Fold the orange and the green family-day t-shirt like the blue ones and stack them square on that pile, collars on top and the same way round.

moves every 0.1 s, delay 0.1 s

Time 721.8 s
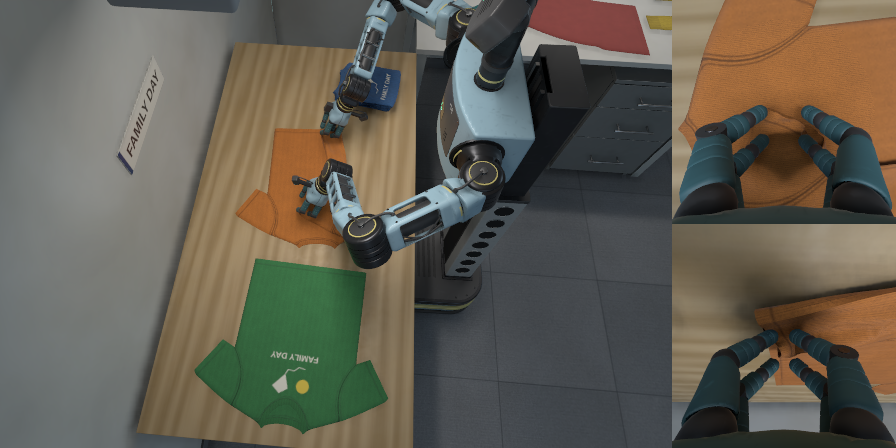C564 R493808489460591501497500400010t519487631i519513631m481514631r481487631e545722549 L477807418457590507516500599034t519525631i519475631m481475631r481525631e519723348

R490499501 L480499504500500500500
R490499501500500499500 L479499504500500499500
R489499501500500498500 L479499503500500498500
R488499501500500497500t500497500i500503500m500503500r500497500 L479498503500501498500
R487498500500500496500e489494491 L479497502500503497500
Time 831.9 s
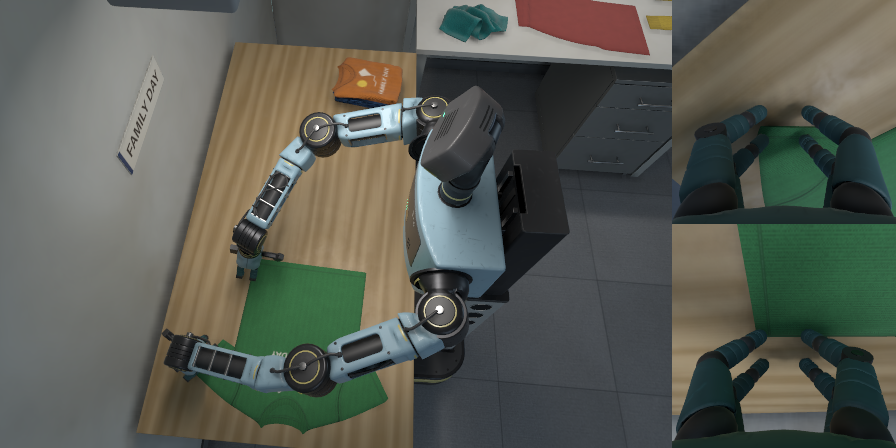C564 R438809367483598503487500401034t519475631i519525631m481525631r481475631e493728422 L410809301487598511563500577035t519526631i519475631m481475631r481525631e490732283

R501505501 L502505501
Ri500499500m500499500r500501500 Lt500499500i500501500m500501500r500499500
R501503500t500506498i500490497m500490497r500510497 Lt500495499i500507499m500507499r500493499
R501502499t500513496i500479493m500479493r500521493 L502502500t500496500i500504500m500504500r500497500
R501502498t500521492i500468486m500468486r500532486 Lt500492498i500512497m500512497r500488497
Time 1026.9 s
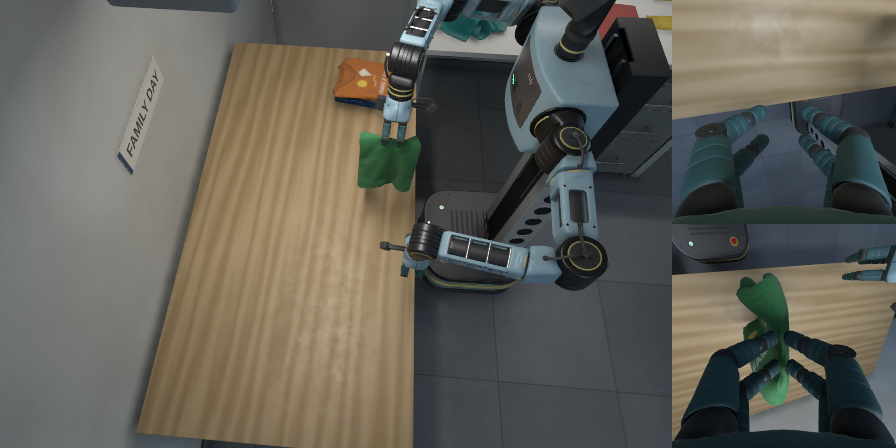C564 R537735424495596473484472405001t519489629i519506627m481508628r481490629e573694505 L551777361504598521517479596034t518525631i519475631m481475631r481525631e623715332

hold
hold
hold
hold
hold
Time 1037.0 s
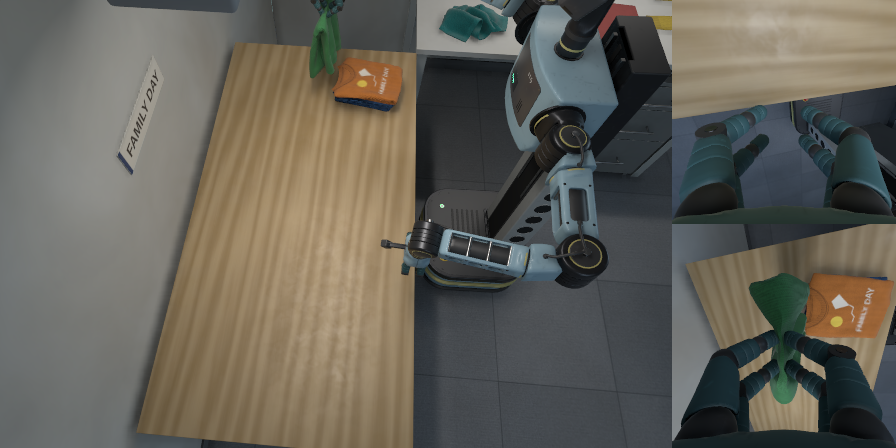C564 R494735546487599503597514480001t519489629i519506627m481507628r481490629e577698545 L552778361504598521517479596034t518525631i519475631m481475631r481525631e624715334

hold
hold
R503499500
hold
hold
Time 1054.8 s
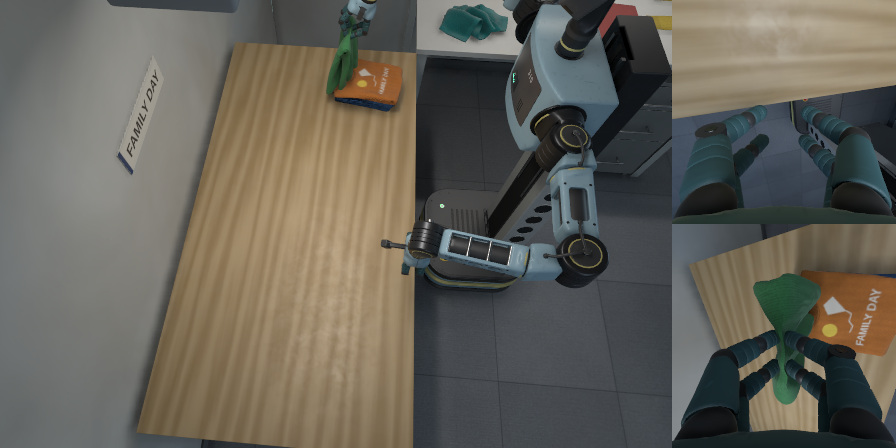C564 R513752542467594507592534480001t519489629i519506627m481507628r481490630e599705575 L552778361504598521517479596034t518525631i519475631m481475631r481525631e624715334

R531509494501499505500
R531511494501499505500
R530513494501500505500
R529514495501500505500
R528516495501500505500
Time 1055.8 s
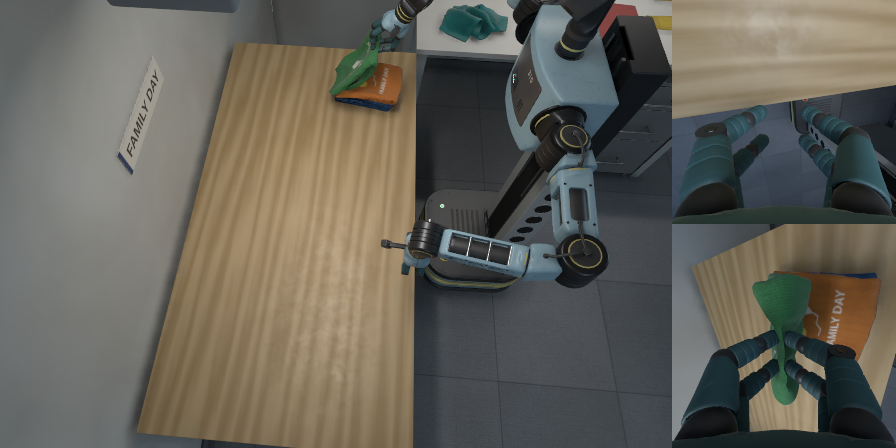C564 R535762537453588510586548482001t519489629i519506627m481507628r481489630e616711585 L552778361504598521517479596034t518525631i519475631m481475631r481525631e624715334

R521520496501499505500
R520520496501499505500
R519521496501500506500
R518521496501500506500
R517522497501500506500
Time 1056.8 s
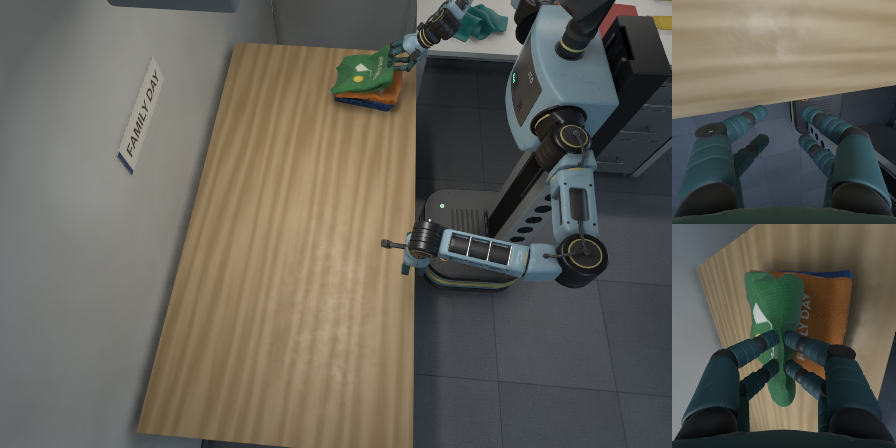C564 R549778534440579513577561484001t519489629i519506627m481507628r481489630e626717587 L552777361504598521517479596034t518525631i519475631m481475631r481525631e624715334

R509514498
R508513499501500503500
R507512499500500503500
R507511499500500503500
R507511499500500503500
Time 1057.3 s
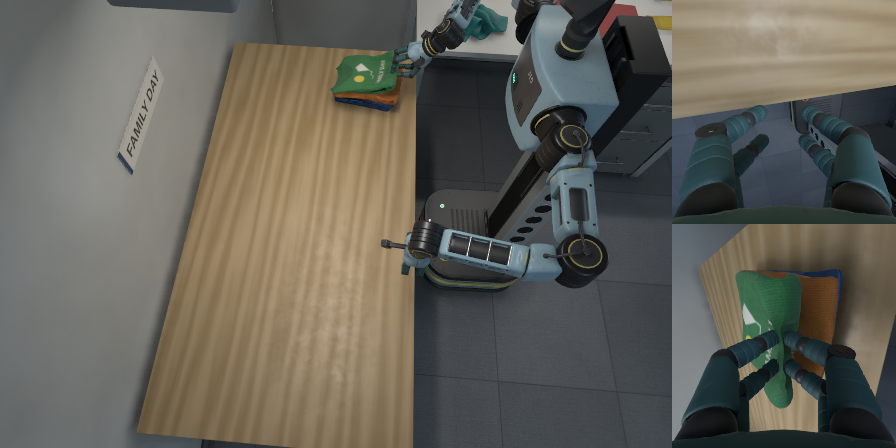C564 R552784534436576514574565484001t519489629i519506627m481506628r481489630e627719587 L552778361504598521517479596034t518525631i519475631m481475631r481525631e624715334

R507511499501500503500r500533478
R507511499
R507510499501500502500
R507510499500500502500
R507510499500500502500
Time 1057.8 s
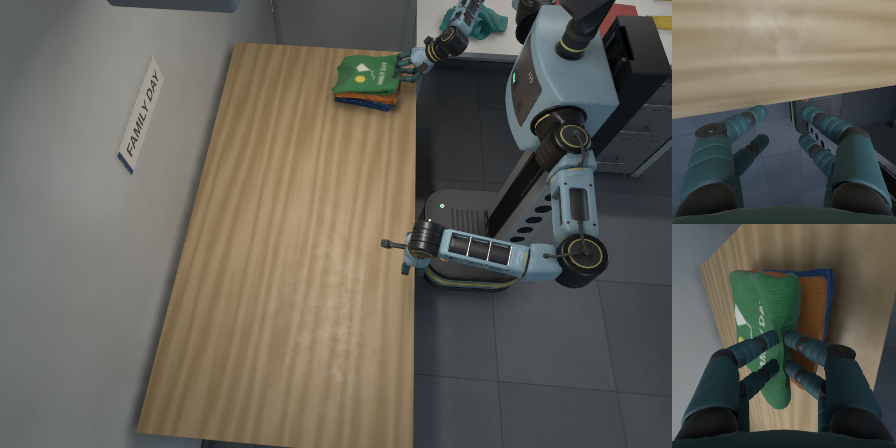C564 R554788533434574514572568485001t519489629i519506627m481506628r481489630e626720587 L552778361504598521517479596034t518525631i519475631m481475631r481525631e624715334

R506509499500499502500
R505507500
hold
hold
hold
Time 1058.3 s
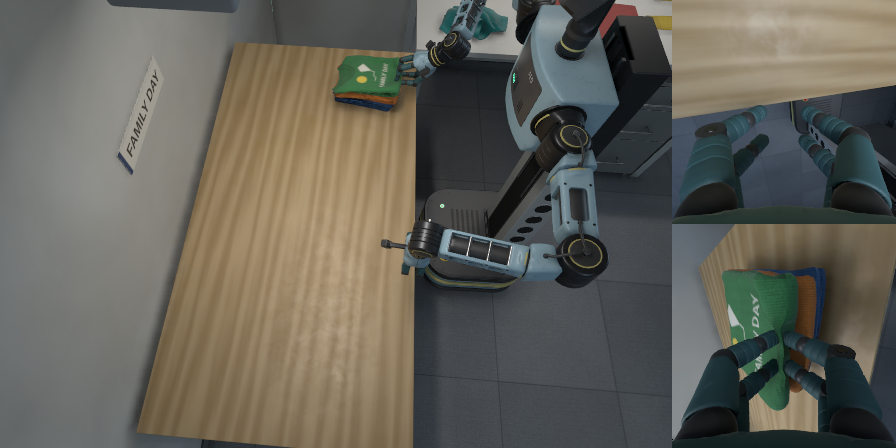C564 R556792533432572514571569485001t519489629i519506627m481506628r481489630e626721587 L552778361504598521517479596034t518525631i519475631m481475631r481525631e624715334

hold
hold
hold
R500500500
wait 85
R501499501500501499500i500473482m500472481r500532478
R502499500500501498500t500515493i500480489m500480488r500525485
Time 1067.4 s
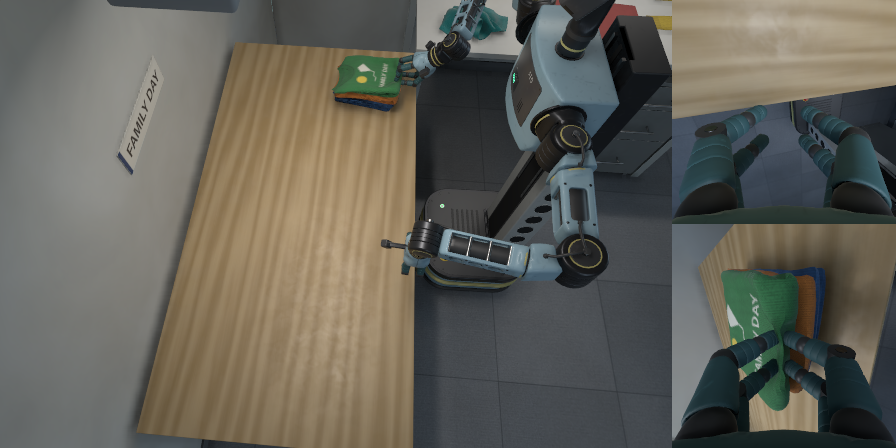C564 R556792533432572514571569485001t519489629i519506627m481506628r481489630e626721587 L552778361504598521517479596034t518525631i519475631m481475631r481525631e624715334

R502498500499500497500t500502499i500498499m500497498r500507496
R502497500499500495500t500494502i500511503m500510503r500494501
R502497500499500494500t500490502i500516503m500515503r500490501
R502496500499500492500t500488502i500517503m500517503r500488501
R502496500498500492500t500492501i500511502m500511502
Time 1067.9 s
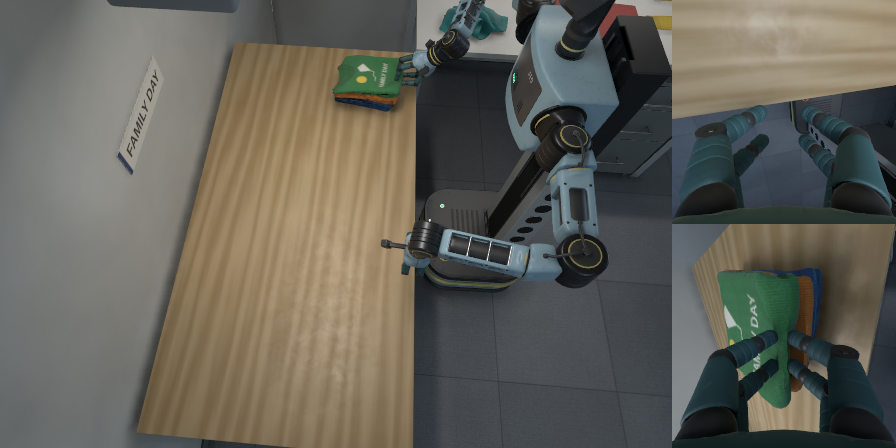C564 R556791533436576513574565484012t519484630i519513629m481513630r481485630e626721587 L552778361504598521517479596034t518525631i519475631m481475631r481525631e624715334

R502495500498500491500t500495501i500506501m500506501r500494501
R503494500498500490500t500495500i500505500m500505500r500494500
R503492500498500489500i500504500
R503491500498500489500t500495500i500505500m500505500r500495500
R502490500498500489500t500496500i500504500m500504500r500496500
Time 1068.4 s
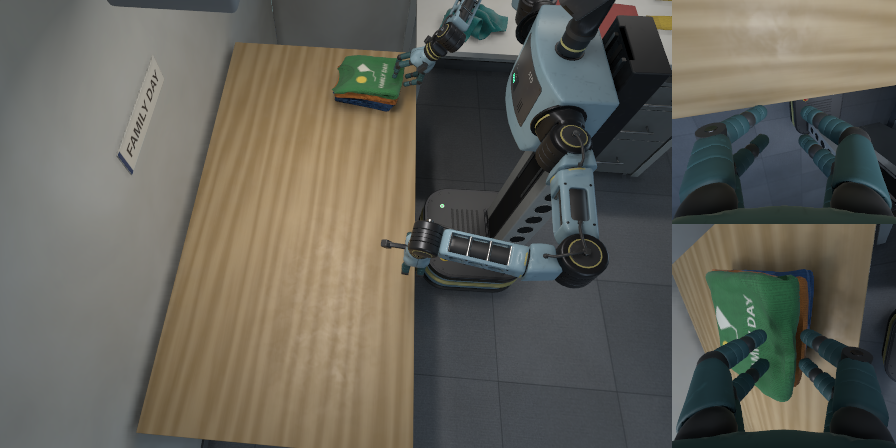C564 R557790533446583512582555483036t519474631i519526631m481526631r481474631e626719587 L552778361504598521517479596034t518525631i519475631m481475631r481525631e624715334

R502488500497500489500t500496500i500505500m500505500r500496500
R501488500497500490500e496491501
R500487501498500491500t500497500i500504500m500504500r500496500
R499487501499500492500
R499487501499500493500t500497500i500503500m500503500r500496500
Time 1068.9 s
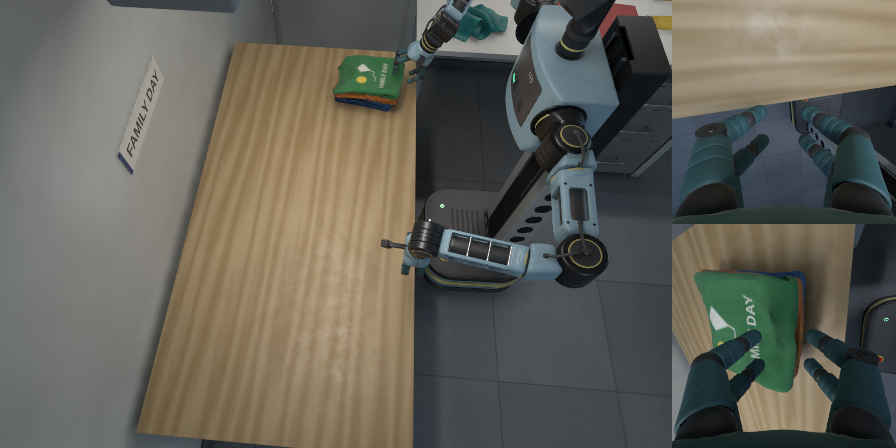C564 R558786533459591509589542481046t519469631i519531631m481531631r481469631e625716587 L552777361504598521517479596034t518525631i519475631m481475631r481525631e624715334

R498487502498500493500
R497486503498500493500t500496500i500504500m500504500r500496500
R496485503498500492500m500503500
R495484504498500492500t500496500i500505500m500505500r500495500
R492483506498500491500t500497500
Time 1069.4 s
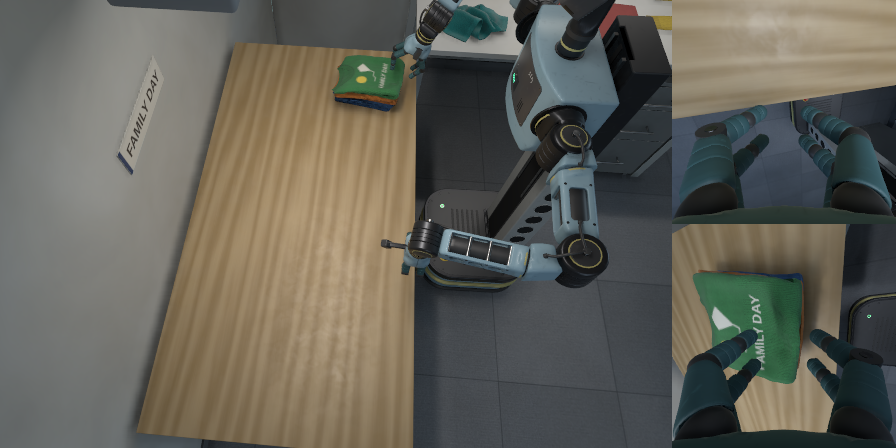C564 R557780533468595507592533480055t519464631i519535631m481535631r481465631e623714587 L552778361504598521517479596034t518525631i519475631m481475631r481525631e624715334

R489482507498500491500t500495500i500505500m500505500r500495500
R486482510498500491500
R484482511498500491500t500495500i500505500m500505500r500495500
R483483512498500491500
R483484512498500491500t500495500i500506500m500506500r500495500
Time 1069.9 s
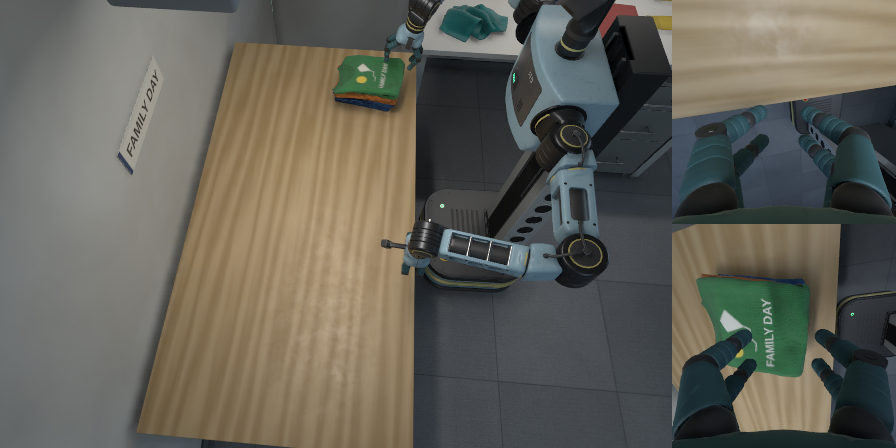C564 R552774536480598504596520480066t519459631i519541631m481541631r481459631e619712586 L552778361504598521517479596034t518525631i519475631m481475631r481525631e624715334

R481486512498500492500i500504500m500504500r500496500
R480487512499500493500t500495500i500506500m500506500r500494500
R479489513499500493500i500504500m500504500
R478490514499500493500t500495500i500506500m500506500r500494500
R477491515499500493500i500504500m500504500
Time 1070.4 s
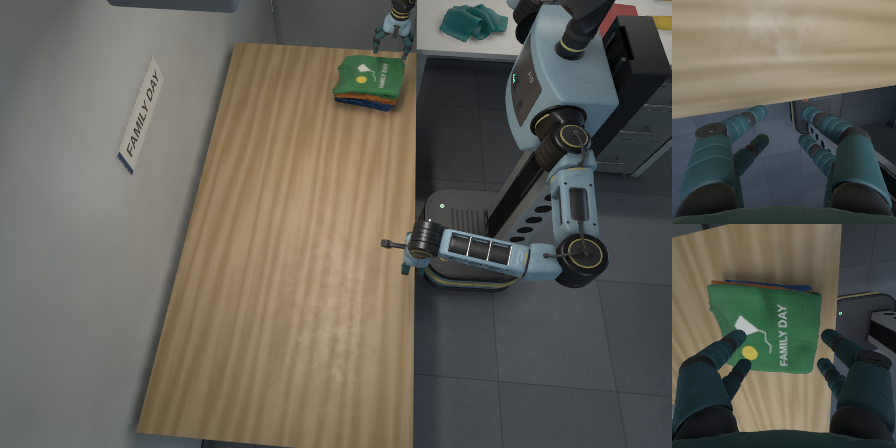C564 R545768541492600502597508479079t519452631i519548631m481548631r481452631e612710583 L552778361504598521517479596034t518525631i519475631m481475631r481525631e624715334

R477492515499500494500
R483495511499500496500
hold
hold
R500499501500500500500
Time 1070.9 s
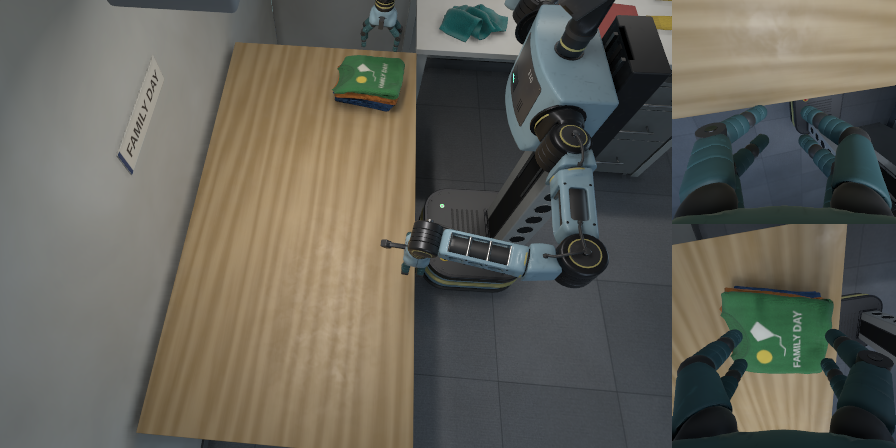C564 R537766546500600500598500479086t519449631i519551631m481551631r481449631e606709580 L551778361504598521517479596034t518525631i519475631m481475631r481525631e624715334

hold
hold
hold
R501503502t500499500i500501500m500501500r500499500
R502508503t500497500i500503500m500503500r500497500e500500500
R502512504e500500500
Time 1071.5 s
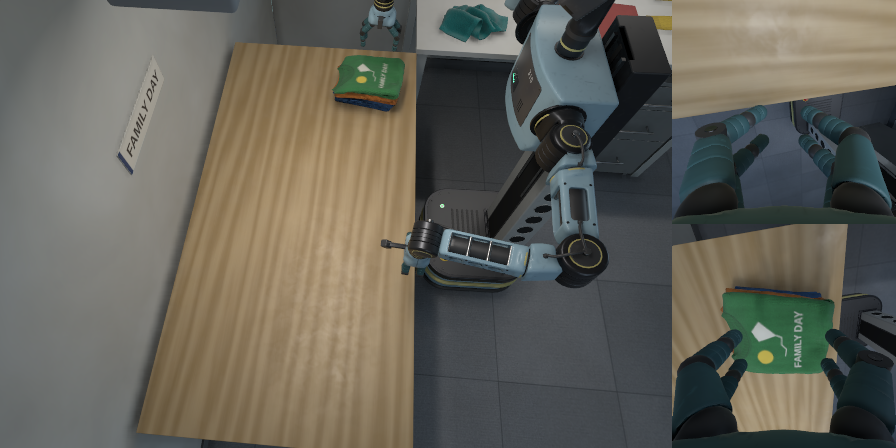C564 R536766546500600500598500479086t519449631i519551631m481551631r481448631e605709580 L552778361504598521517479596034t518525631i519475631m481475631r481525631e624715334

R502515505t500497500i500504500m500504500r500496500
R502518506t500498500
R502520506t500497500i500504500m500504500r500497500
R503522506t500497500
R502522506t500496500i500504500m500504500r500496500
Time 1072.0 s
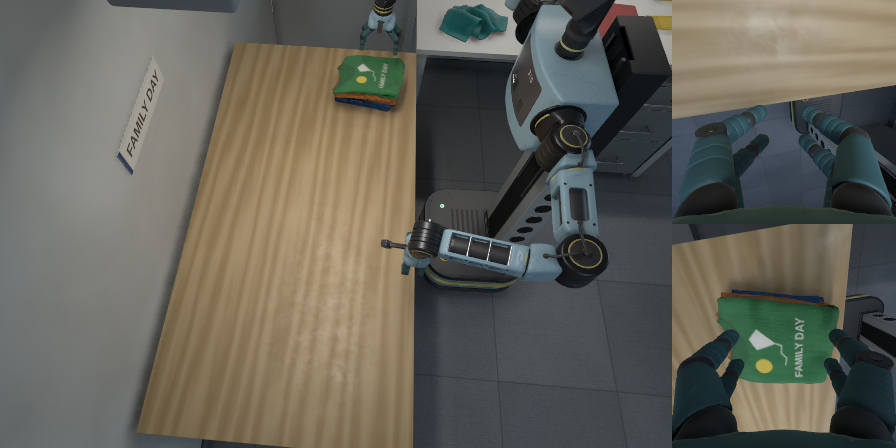C564 R537772548500600500598500479095t519445631i519556631m481556631r481444631e606710580 L552778361504598521517479596034t518525631i519475631m481475631r481525631e624715334

R502524505
R502524504t500497500i500503500m500502500r500497500
R502524502t500499500m500501500
R501524501
R501523501
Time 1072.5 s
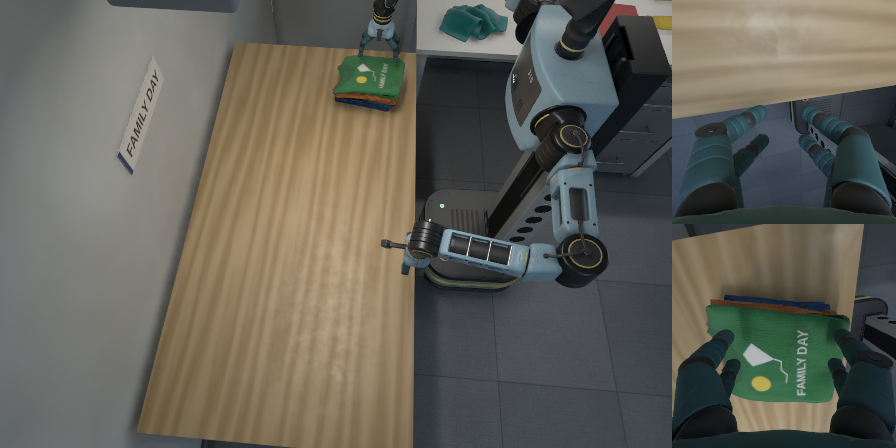C564 R537781549500600500598500479104t519440631i519560631m481560631r481440631e606713580 L552777361504598521517479596034t518525631i519475631m481475631r481525631e624715334

R501522500
R501521500
R501520500
R501517500
R502514500
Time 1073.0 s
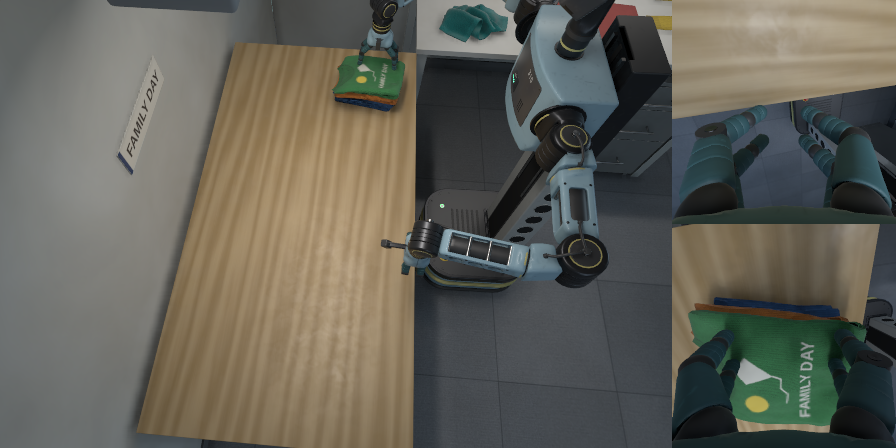C564 R537790550500600500598500479105t519440631i519561631m481560631r481440631e605716580 L552777361504598521517479596034t518525631i519475631m481475631r481525631e624715334

R501509500
hold
R501496501
R501489501e501494501
R501482501e501492501
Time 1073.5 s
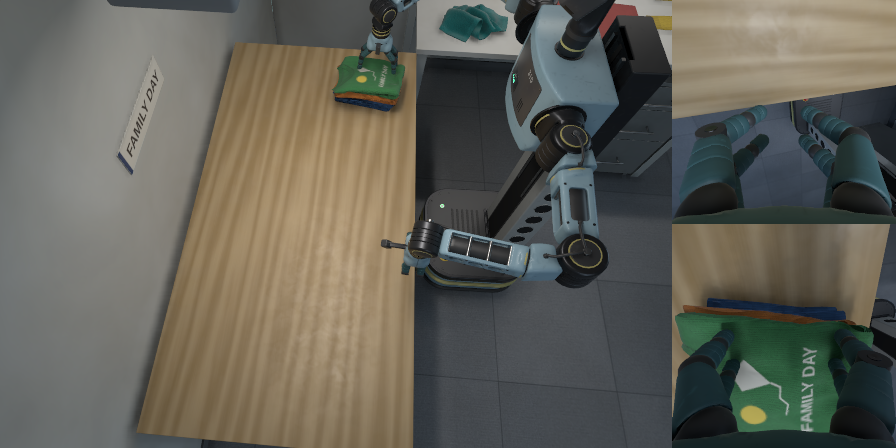C564 R537794549500600500598500479104t519440631i519561631m481560631r481440631e604717579 L552778361504598521517479596034t518525631i519475631m481475631r481525631e624715334

R501480500
R501479500
R501480499
R500482497
R499485492
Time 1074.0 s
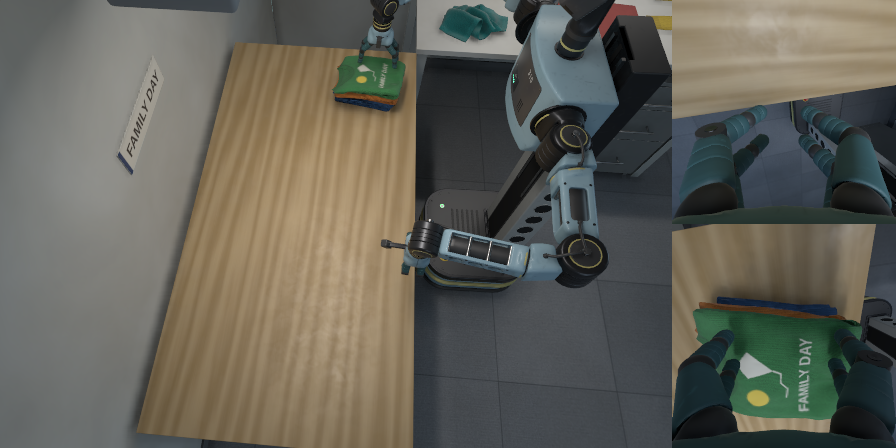C564 R537787549500600500598500479105t519440631i519561631m481560631r481440631e606714580 L552777361504598521517479596034t518525631i519475631m481475631r481525631e624715334

R498487484
R496489475
R495491469
R494493466
R494497466
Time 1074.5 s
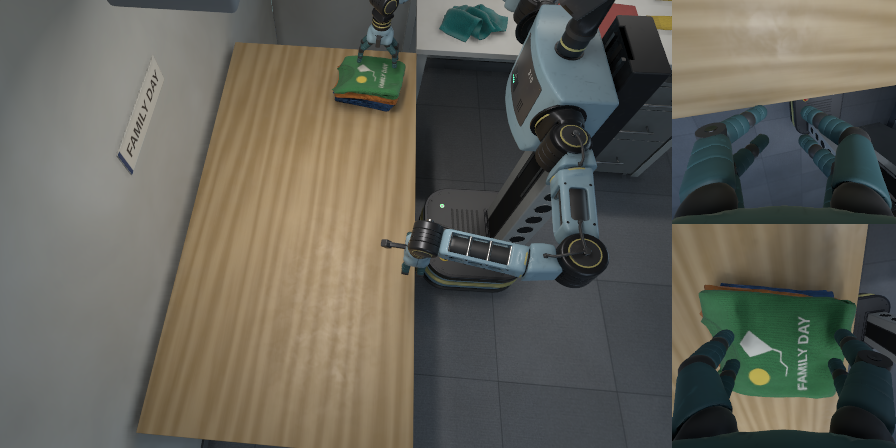C564 R536782543500600500598500479105t519440631i519561631m481560631r481440631e602713578 L552777361504598521517479596034t518525631i519475631m481475631r481525631e624715334

R494501466e480497485
R494504466
R494507468
R495509473
R497511481
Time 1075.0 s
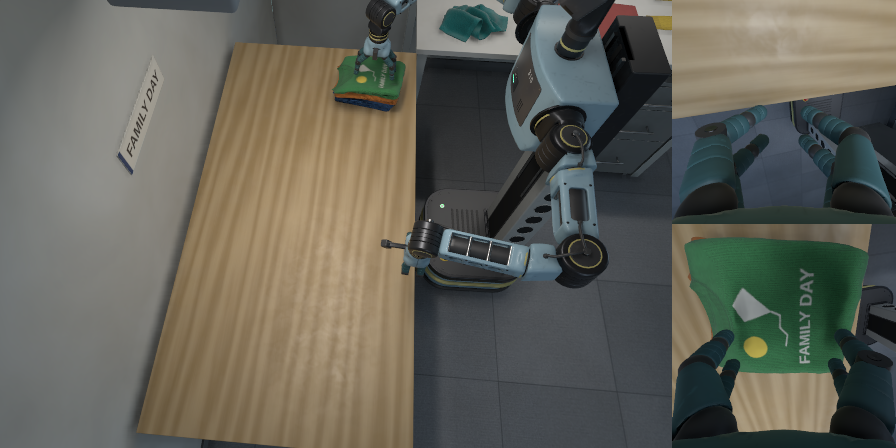C564 R533782529500600500598500479105t519440631i519561631m481560631r481440631e594712573 L552778361504598521517479596034t518525631i519475631m481475631r481525631e624715334

R499513489
R500515495
R501518499
R501520500
R501521501
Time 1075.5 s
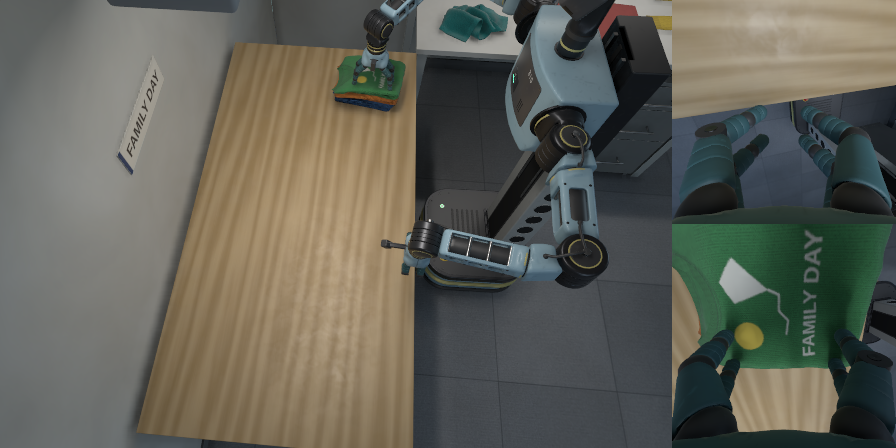C564 R532787524500600500598500479105t519440631i519561631m481560631r481440631e591715569 L552778361504598521517479596034t518525631i519475631m481475631r481525631e624715334

R501519501
R501514501
R502506501
R501495501
R501485501
